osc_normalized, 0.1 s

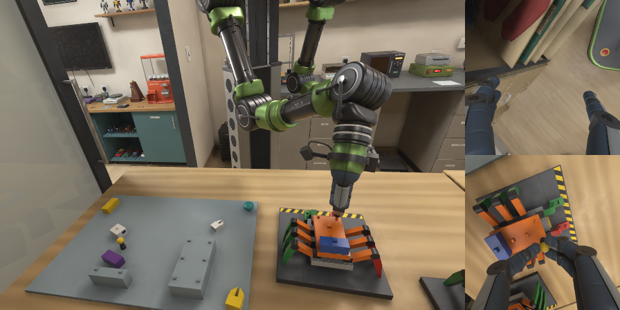R 600 -222 973, -4 7 -100, -60 80 8, 5, tips 0 -11 145, 12 12 146, -12 11 146. L 330 221 798, 42 0 -91, -91 0 -42, 126, tips 0 75 145, 12 -74 147, -12 -74 147. Base. Camera 841 -559 1312, -80 35 -48, 44 89 -8

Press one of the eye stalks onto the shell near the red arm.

[0.003, 0.001, -0.010, 0.000, 0.000, 0.000, 1.00, 0.000, 0.000, 0.000, 0.000, 0.000, 0.000, 0.000, 0.000, 0.000, 0.000, 0.000, 0.000, 0.000, 0.000, 0.000, -1.00, 0.000, 0.000, 0.000, 0.000, 0.000, 0.000, 0.000, 0.000, 0.000, 0.000, 0.000, 0.000]
